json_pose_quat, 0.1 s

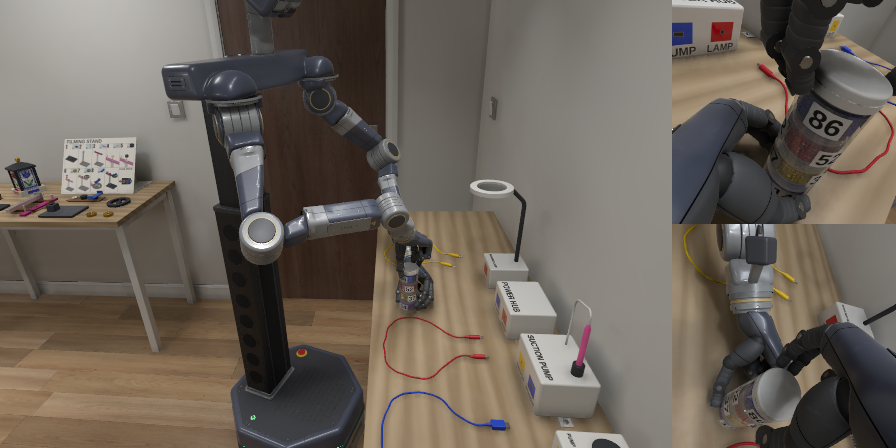R 463 -58 135, 0 -2 -100, 25 97 -2, 59, tips 15 10 124, 24 83 125, 7 84 126, -10 41 66, -21 39 59. L 465 -54 21, -14 -80 -58, -98 18 -1, 43, tips 16 -17 124, 24 -74 125, 7 -75 125, -10 -43 56, -22 -42 51. Base. Camera 731 -1014 729, -41 81 -42, 90 43 -5
{"right": {"position": [0.463, -0.058, 0.135], "rotation": [0.001, -0.128, -0.992, 0.008], "gripper": 0.059, "thumb": [0.015, 0.010, 0.124], "index": [0.024, 0.083, 0.125], "middle": [0.007, 0.084, 0.126], "ring": [-0.010, 0.041, 0.066], "little": [-0.021, 0.039, 0.059]}, "left": {"position": [0.465, -0.054, 0.021], "rotation": [0.348, 0.569, -0.684, 0.295], "gripper": 0.043, "thumb": [0.016, -0.017, 0.124], "index": [0.024, -0.074, 0.125], "middle": [0.007, -0.075, 0.125], "ring": [-0.010, -0.043, 0.056], "little": [-0.022, -0.042, 0.051]}, "base": [0.000, 0.000, 0.000]}

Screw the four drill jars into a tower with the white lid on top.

{"right": {"position": [0.463, -0.057, 0.137], "rotation": [0.001, 0.111, -0.994, 0.004], "ring": [-0.010, 0.040, 0.065]}, "left": {"position": [0.465, -0.054, 0.019], "rotation": [0.363, 0.543, -0.704, 0.279], "gripper": 0.028, "thumb": [0.017, -0.048, 0.116], "index": [0.022, -0.056, 0.121], "middle": [0.006, -0.059, 0.120], "little": [-0.021, -0.041, 0.051]}}
